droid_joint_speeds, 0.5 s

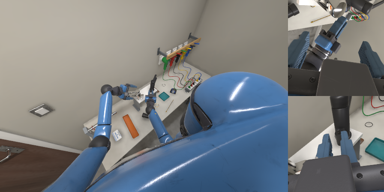R joints 10 -10 98 -68 -28 71, 538 -396 245, 79 -58 -22, -59 -81 0, 20. L joints -29 33 75 44 -80 51, 551 -221 343, -1 -78 -63, 32 -60 74, 94. Torso joints 845. Base. Camera 92 -39 961, 50 -31 -81, -53 -85 0

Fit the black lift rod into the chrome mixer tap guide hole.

[0.08, 0.18, -0.54, -1.58, 0.05, 1.57, 0.79, 0.00, 0.00, 0.00, 0.00, 0.00, 0.00, 0.00, 0.000, 0.000, 0.000, 0.000]
